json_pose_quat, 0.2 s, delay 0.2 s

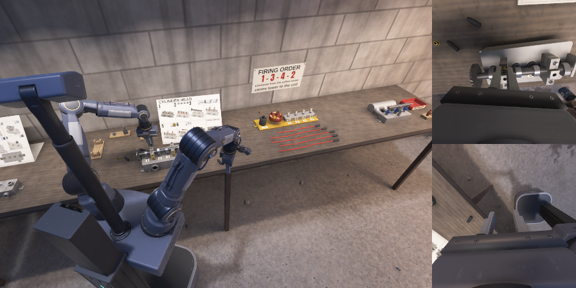R 382 -387 185, 0 0 -100, -100 -1 0, 40. L 474 114 146, 0 1 -100, 31 -95 -1, 12. Base. Camera -348 -550 1037, 70 22 -68, 28 -96 -2
{"right": {"position": [0.382, -0.387, 0.185], "rotation": [0.000, 0.710, -0.704, -0.001], "gripper": 0.040}, "left": {"position": [0.474, 0.114, 0.146], "rotation": [0.006, -0.987, -0.159, 0.000], "gripper": 0.012}, "base": [0.000, 0.000, 0.000]}

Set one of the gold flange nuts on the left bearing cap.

{"left": {"position": [0.473, 0.114, 0.145], "rotation": [0.005, -0.954, 0.299, -0.001], "gripper": 0.000}}
